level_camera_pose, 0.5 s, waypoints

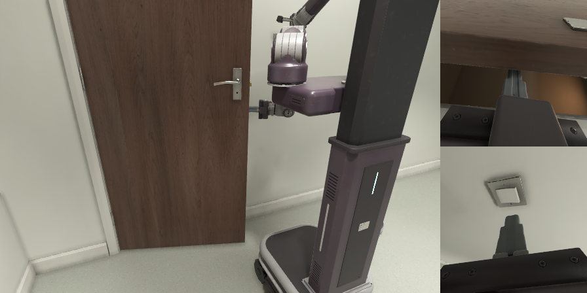R 359 -40 1422, -2 25 97, 1 -97 25, 0. L 128 336 1320, -99 1 17, 0 -100 8, 0. Camera 1199, -1 39 92, 100 1 0
R590490605498525597501403525000 L532584580401501517500400508000

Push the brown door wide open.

L528581573401506485493400503000
